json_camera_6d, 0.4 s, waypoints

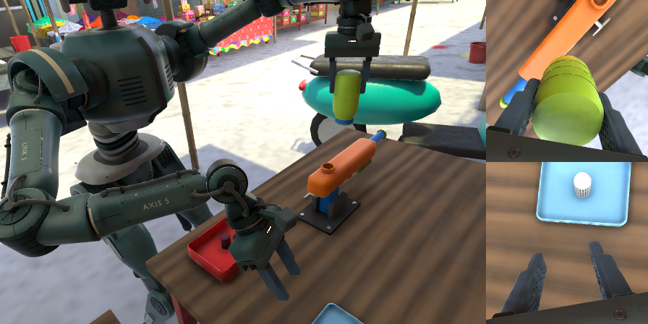R 76 204 540, 49 84 23, -47 48 -74, 46. L 243 -173 727, 7 86 51, -96 -7 26, 56. Base. Camera 1313, -7 -86 -50
{"right": {"position": [0.076, 0.204, 0.540], "rotation": [0.734, -0.260, -0.627, -0.468, 0.476, -0.745], "gripper": 0.046}, "left": {"position": [0.243, -0.173, 0.727], "rotation": [-0.259, 0.508, -0.822, -0.963, -0.071, 0.259], "gripper": 0.056}, "base": [0.000, 0.000, 0.000]}

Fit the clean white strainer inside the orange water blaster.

{"right": {"position": [0.122, 0.238, 0.490], "rotation": [0.702, -0.239, -0.671, -0.530, 0.454, -0.716], "gripper": 0.046}, "left": {"position": [0.243, -0.173, 0.727], "rotation": [-0.259, 0.507, -0.822, -0.963, -0.072, 0.259], "gripper": 0.047}, "base": [0.000, 0.000, 0.000]}
